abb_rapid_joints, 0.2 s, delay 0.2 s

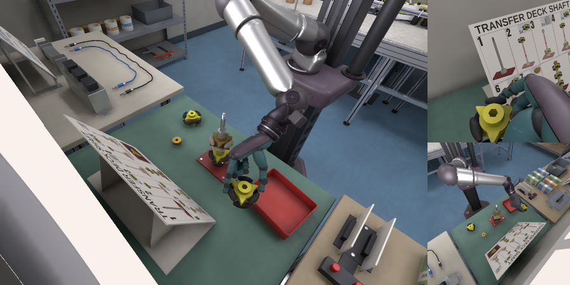R joints 22 68 73 106 50 -64 -26, 608 254 189, 38 53 -75, 81 -58 0, 48, tips 15 6 124, 16 93 127, 6 45 63, -10 42 56, -22 41 51. Torso joints 696. Camera 852 410 655, -44 -51 -74, -79 61 4
MoveAbsJ [21.6,67.6,72.9,106.5,49.7,-63.7,-26.3], vmax, fine, tool0;
g_MoveTo 47.8;
Set_thumb [14.5,6.2,124.4];
Set_index [15.7,93.1,127.0];
Set_middle [6.1,44.8,62.6];
Set_ring [-10.4,42.4,56.1];
Set_little [-21.9,41.5,50.7];
Set_torso [696.4];

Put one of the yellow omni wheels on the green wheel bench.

MoveAbsJ [6.9,79.4,64.7,90.9,41.4,-62.0,-22.6], vmax, fine, tool0;
g_MoveTo 32.5;
Set_thumb [17.5,27.1,122.4];
Set_index [16.3,75.6,128.4];
Set_middle [6.1,44.9,62.6];
Set_ring [-10.4,43.3,55.2];
Set_little [-21.3,41.0,50.8];
